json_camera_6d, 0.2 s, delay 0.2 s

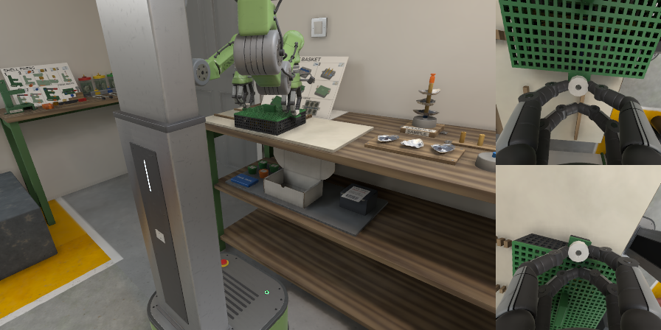R 176 -218 1207, 5 92 39, -43 38 -82, 22, tips 18 -18 146, 18 19 146, -18 5 141, -18 -5 141. L -19 -281 1375, 5 92 40, -62 34 -71, 21, tips 18 18 145, 18 -19 146, -18 -5 141, -18 5 141. Base. Camera 1180, -6 -92 -40
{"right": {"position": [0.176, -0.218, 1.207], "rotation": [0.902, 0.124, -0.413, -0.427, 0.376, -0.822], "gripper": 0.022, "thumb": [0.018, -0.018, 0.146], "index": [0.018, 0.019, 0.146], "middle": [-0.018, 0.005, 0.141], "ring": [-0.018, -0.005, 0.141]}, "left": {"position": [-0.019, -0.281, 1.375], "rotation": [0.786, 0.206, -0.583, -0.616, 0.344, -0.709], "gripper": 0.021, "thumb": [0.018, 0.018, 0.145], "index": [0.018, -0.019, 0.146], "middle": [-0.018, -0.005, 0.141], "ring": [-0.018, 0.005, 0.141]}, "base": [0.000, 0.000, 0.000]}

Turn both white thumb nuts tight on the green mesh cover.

{"right": {"position": [0.188, -0.223, 1.215], "rotation": [0.220, 0.378, -0.899, -0.974, 0.139, -0.180], "gripper": 0.007, "thumb": [0.018, 0.011, 0.131], "index": [0.018, -0.021, 0.123], "middle": [-0.018, -0.020, 0.125], "ring": [-0.018, 0.020, 0.126]}, "left": {"position": [-0.005, -0.285, 1.380], "rotation": [0.003, 0.399, -0.917, -0.999, 0.049, 0.017], "gripper": 0.006, "thumb": [0.018, -0.010, 0.131], "index": [0.018, 0.021, 0.124], "middle": [-0.018, 0.018, 0.127], "ring": [-0.018, -0.019, 0.126]}, "base": [0.000, 0.000, 0.000]}
